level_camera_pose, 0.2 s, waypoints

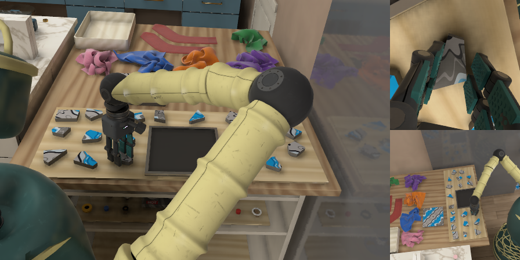R -178 757 858, -1 100 0, -62 0 -79, 36. Base. Camera 1615, 4 60 80, 100 -6 0
R455689465499600500438500421036 B500500500

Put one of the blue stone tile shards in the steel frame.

R456687465499600500438500421028
